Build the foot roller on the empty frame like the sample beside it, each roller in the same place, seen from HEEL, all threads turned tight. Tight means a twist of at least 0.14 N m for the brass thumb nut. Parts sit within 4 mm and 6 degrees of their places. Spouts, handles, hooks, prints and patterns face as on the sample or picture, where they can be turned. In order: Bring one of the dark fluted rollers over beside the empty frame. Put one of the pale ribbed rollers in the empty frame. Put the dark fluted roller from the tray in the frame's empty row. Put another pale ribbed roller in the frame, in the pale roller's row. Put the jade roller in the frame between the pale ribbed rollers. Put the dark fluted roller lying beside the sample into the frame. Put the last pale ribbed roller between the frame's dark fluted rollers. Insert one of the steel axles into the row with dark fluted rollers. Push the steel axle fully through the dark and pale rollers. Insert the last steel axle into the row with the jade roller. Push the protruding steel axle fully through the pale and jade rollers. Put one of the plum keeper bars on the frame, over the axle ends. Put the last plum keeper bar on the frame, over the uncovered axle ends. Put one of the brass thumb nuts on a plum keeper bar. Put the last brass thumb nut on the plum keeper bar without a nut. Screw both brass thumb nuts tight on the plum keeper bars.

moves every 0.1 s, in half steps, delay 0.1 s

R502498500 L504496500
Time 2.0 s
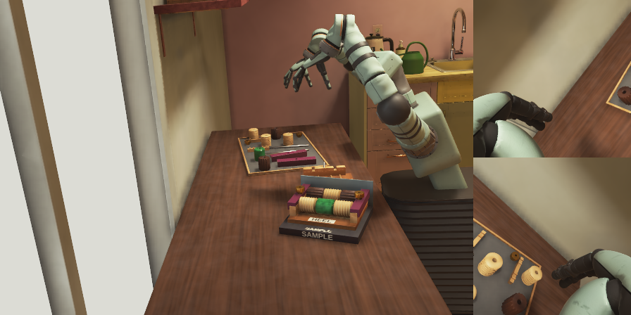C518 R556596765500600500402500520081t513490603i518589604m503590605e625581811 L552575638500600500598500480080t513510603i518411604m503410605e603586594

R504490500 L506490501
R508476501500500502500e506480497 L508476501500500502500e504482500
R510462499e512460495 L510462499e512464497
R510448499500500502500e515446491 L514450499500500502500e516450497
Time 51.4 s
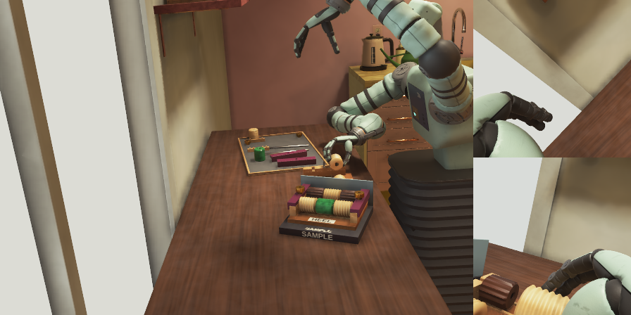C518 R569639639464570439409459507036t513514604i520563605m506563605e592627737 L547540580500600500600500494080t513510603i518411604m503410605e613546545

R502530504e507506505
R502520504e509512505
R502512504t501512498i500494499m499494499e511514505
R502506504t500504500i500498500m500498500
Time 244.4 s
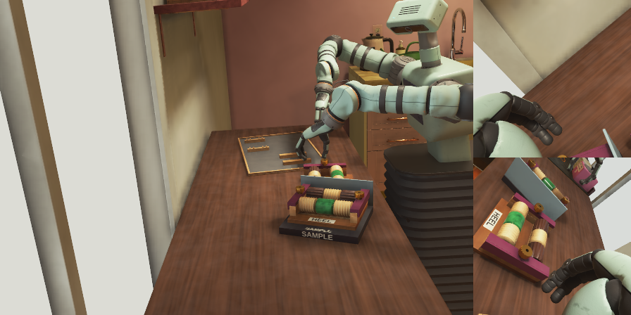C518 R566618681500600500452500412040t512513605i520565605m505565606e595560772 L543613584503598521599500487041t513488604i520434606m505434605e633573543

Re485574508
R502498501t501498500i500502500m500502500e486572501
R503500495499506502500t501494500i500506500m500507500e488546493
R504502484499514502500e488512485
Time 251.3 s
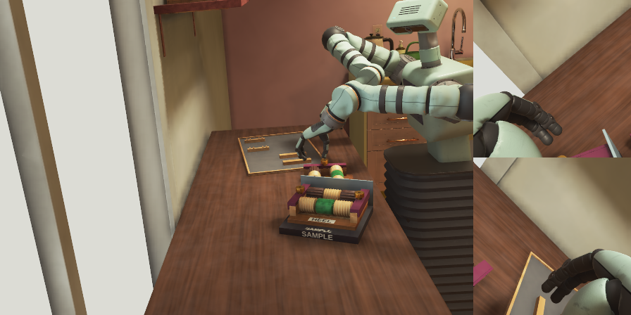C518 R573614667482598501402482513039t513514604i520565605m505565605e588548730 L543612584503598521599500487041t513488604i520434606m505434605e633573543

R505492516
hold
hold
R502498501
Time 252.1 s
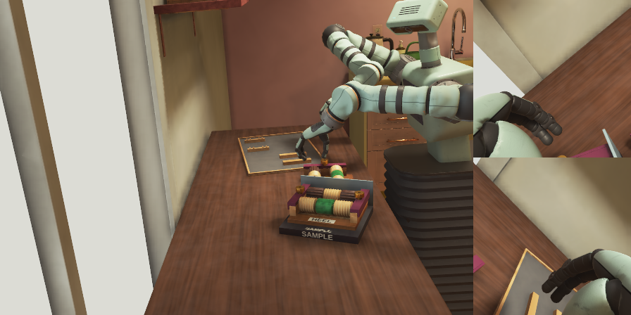C518 R573613670483598502402483513040t513513604i520565605m506565605e589546734 L543613584503598521599500487041t513488604i520434606m505434605e633573543

hold
hold
hold
hold
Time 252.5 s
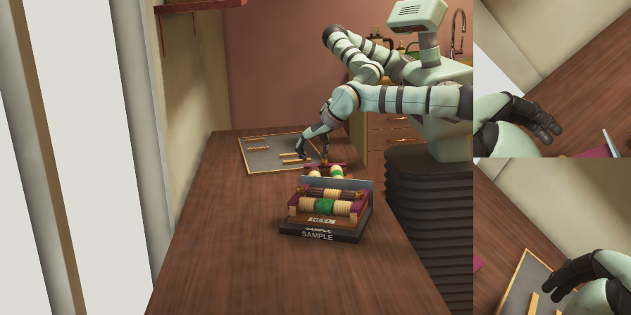C518 R573613670483598502402483513040t513513604i520565605m506565605e589546734 L543613584503598521599500487041t513488604i520434606m505434605e633573543

done
